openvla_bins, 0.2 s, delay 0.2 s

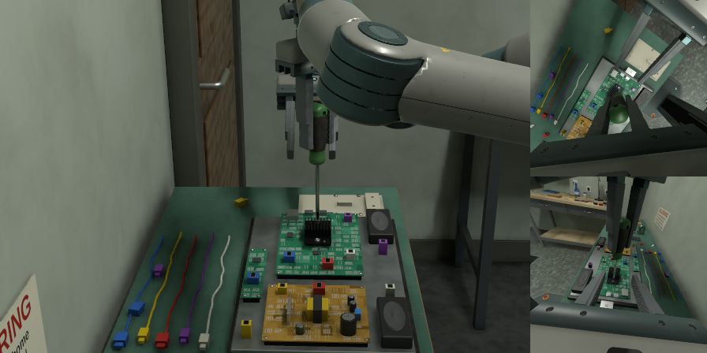R 80 -46 1356, -5 78 -63, -100 -1 7, 60. L 84 -63 1272, 3 92 38, 79 -25 55, 33. Base. Camera 629, -2 -92 -39

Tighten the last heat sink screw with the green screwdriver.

128 128 128 128 128 128 120 128 129 127 125 44 93 46 128 128 128
